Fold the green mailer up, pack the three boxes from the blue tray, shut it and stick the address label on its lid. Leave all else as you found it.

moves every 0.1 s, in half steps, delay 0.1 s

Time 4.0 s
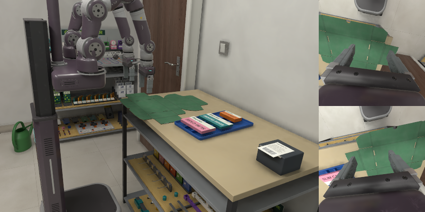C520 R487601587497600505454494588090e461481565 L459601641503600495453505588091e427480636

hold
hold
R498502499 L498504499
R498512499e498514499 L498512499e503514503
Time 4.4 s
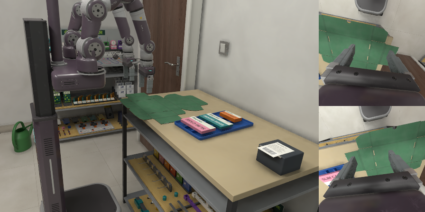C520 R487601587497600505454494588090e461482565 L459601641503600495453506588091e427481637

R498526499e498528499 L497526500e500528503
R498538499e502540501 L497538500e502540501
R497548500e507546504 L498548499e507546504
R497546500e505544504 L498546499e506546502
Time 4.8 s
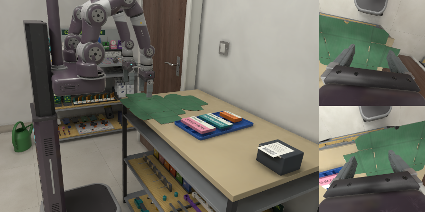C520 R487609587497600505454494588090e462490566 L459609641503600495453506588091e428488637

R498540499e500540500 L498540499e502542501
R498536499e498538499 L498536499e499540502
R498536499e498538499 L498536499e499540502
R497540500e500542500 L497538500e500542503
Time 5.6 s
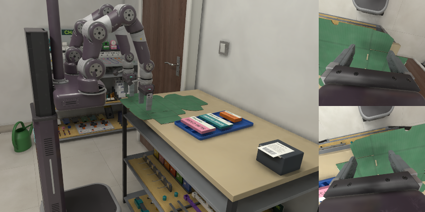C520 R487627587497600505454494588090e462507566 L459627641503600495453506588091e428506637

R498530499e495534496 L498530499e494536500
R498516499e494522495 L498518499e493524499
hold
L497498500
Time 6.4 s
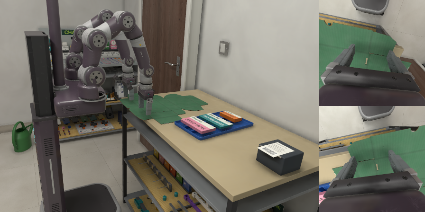C520 R487631587497600505454494588090e461512565 L459631641503600495453506588091e427511637

R496536502 L497532497
R499532502 L498530499
R499518502 L500516500
R496514505 L497512503
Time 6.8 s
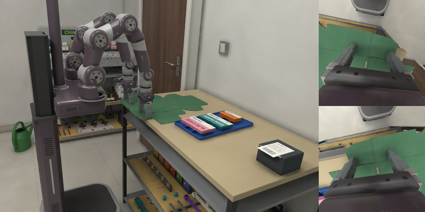C520 R486636587498600504454495588089e464516568 L459636640503600495454506588090e431514638

R494512510 L495512509
R490512518 L491512516
R485512527 L486510525
R485512530 L486512525
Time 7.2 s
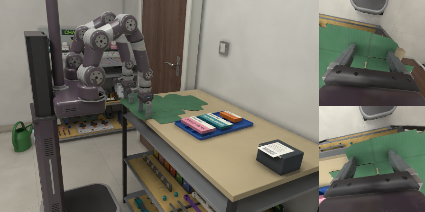C520 R486636589499600503454497589090e463516570 L458636642503600495454505589089e430514639

R488510524 L489510519
R493500515 L492500512
R497488503507500504500 L492488512
R512476473 L485478530
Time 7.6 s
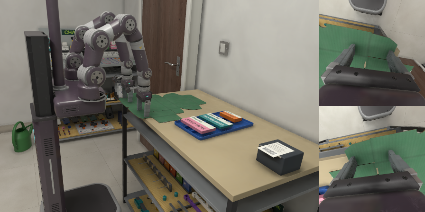C520 R484636591498600503454496588090e462515570 L456635646502600494454506589091e428514641

R524470447 L476472543
R518482457 L480480530
R506494481
hold
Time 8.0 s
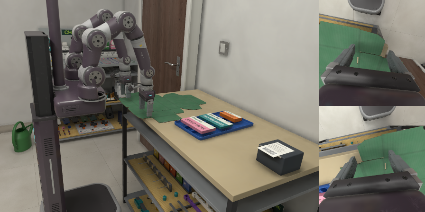C520 R488632584497600506454494588090e462513563 L453631652503600494454507588091e423511644

hold
R496516505 L502516494503500500500
R494532508 L505532488
R494528510 L506528487
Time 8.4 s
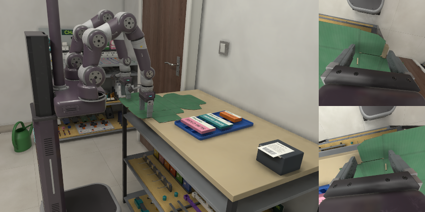C520 R488636584497600505454494588090e464515565 L453635651503600495454506588091e427513644

R495514512500500500500 L505516488
R491508513 L506506487
R489506517 L506504484
R491502513 L506500487498500499497
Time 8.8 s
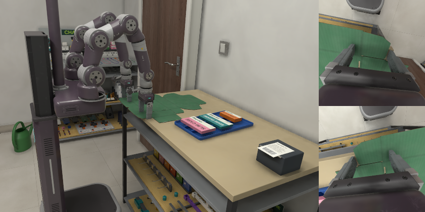C520 R487637586498600503453496588091e464516568 L454637649502600496454504589093e429514643

R495496509 L505494491496498499500
R496486507507500504500 L504484493493500496500
R495474509510500503500 L503474490491500495500
R492464512510500503500 L503464487491500495507
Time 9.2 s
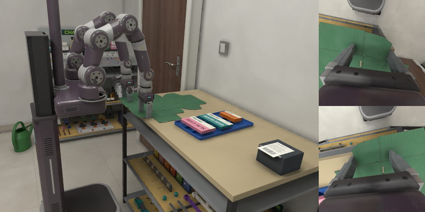C520 R487634587497600505454494588093e463514566 L455634648503600494453506588093e427513642

R492466512509500505507 L503464487493500496500
R498484499503500503500 L499484502498500499500
R507508482497500497500 L491510516504500501500
R511526478 L489526522
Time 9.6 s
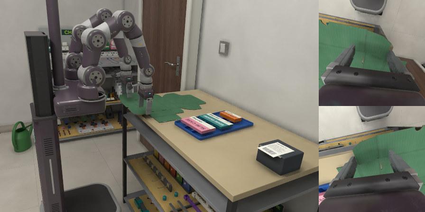C520 R487631586497600506454493588090e462512564 L454631649503600494453506588090e424511642

R507532482498500499500 L490530518502500501500
R501522493 L495522506
R496510505502500501500 L501510493498500499500
R490502515 L506502484497500497500
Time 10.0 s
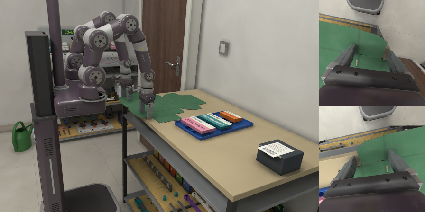C520 R488637585497600506454493588090e465516565 L454636651503600494453506588090e427514644

R487496518506500502494 L507496480495502496495
R491478513513500506500 L505478485487500494500
R494458508522500511485 L502456491479500490487
R490444515528500513500 L505444485472500487500
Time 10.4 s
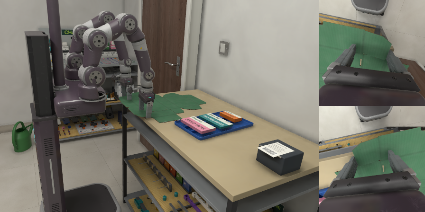C520 R487632586493599513454485588079e463513562 L455631649507599487454515587079e422511644

R485446527532500514486 L511446472469502484486
R484458531527500512500 L513460469475502486500
R485470530515500507490 L515472470485500493490
R483484533507500504500 L514484468
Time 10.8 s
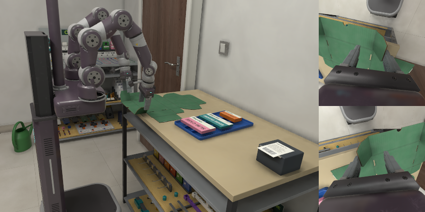C520 R484623592485595529456468584055e458510557 L457623644515595472456532584055e416508644

R480496536504500501491 L517496465496500499492
R481502534506500502500 L517502465494500498500
R481504534507500504495 L516504463493500496495
R481512534509500505500 L516510463491500495500
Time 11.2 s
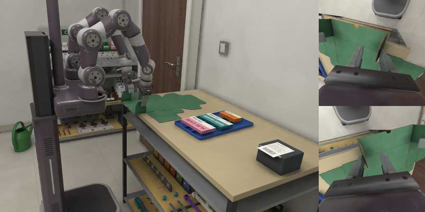C520 R480623599483593532457464583042e457511560 L461623636516593468456536583042e418509641

R480520533509500505500 L516518466491500495500
R483528530507500504500 L515528470494500495500
R485532527506500502500 L512534473495500496500
R490532518504500501500 L508532481
